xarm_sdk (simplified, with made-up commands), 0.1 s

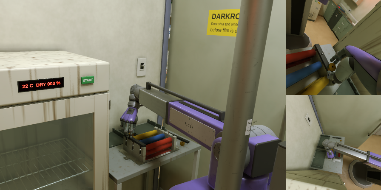R 704 30 114, 0 -1 -100, -67 74 0, 32, tips 15 24 122, 24 71 123, 6 71 123, -9 32 79, -18 32 70. Base. Camera -357 568 652, 84 -47 -26, -48 -88 5
arm.set_servo_cartesian([704.2, 30.3, 113.8, -179.8, -0.2, -138.1])
arm.set_gripper_position(289)
arm.move_thumb(14.8, 24.2, 122.1)
arm.move_index(23.8, 71.0, 123.2)
arm.move_middle(6.2, 70.9, 123.1)
arm.move_ring(-8.8, 31.6, 78.5)
arm.move_little(-18.2, 32.2, 70.3)
base.move(0.0, 0.0, 0.0)

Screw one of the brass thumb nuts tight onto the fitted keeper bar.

arm.set_servo_cartesian([704.4, 30.5, 113.5, -179.8, -0.3, -138.6])
arm.set_gripper_position(190)
arm.move_thumb(14.9, 29.4, 122.1)
arm.move_index(23.8, 64.1, 123.2)
arm.move_middle(6.2, 64.9, 123.1)
arm.move_ring(-8.7, 31.1, 77.0)
arm.move_little(-17.5, 32.1, 70.2)
base.move(-0.2, 0.1, 0.0)
